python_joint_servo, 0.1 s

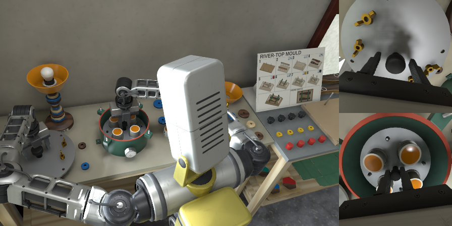R joints 93 0 -93 64 -86 89 -108, 493 49 866, 0 0 -100, -14 -99 0, 23. L joints 105 58 -115 78 100 -80 34, 495 399 844, 0 0 -100, 29 -96 0, 70. Torso joints 310. Base. Camera -272 316 1769, 60 -38 -71, -44 -89 11
right.servo_j([1.629, -0.005, -1.624, 1.111, -1.497, 1.549, -1.885])
right.gripper.move(0.023)
left.servo_j([1.833, 1.017, -2.005, 1.369, 1.748, -1.396, 0.597])
left.gripper.move(0.070)
torso.move(0.310)
base.move(0.000, 0.000, 0.000)

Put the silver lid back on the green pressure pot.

right.servo_j([1.628, -0.006, -1.624, 1.108, -1.497, 1.549, -1.886])
right.gripper.move(0.038)
left.servo_j([1.833, 1.019, -2.006, 1.372, 1.747, -1.395, 0.598])
left.gripper.move(0.030)
